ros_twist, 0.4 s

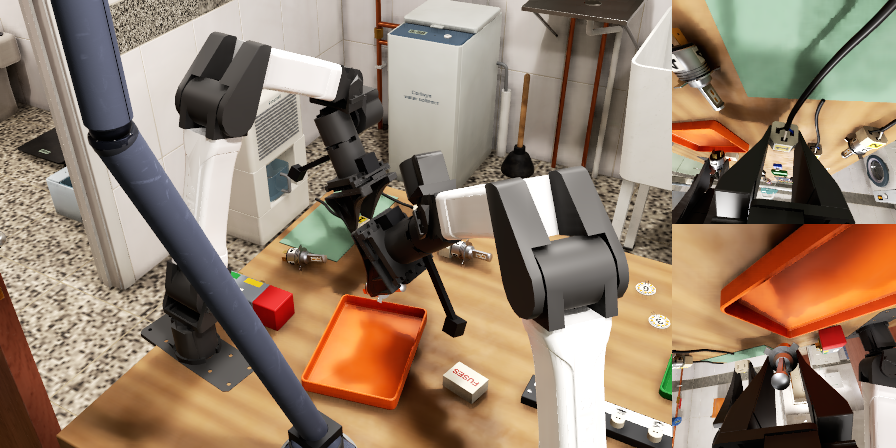R 278 124 67, 0 74 -67, -100 1 1, 31. L 400 269 51, -4 -49 -87, 100 -7 -1, 31. Camera -392 -417 779, 60 56 -57, 66 -75 -5

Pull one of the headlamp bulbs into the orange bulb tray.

right_twist: {linear: {x: -0.049, y: -0.011, z: -0.086}, angular: {x: -0.21, y: 0.03, z: 0.04}}
right_gripper: {position: 0.047}
left_twist: {linear: {x: -0.001, y: -0.002, z: -0.082}, angular: {x: -0.02, y: 0.01, z: -0.02}}
left_gripper: {position: 0.047}
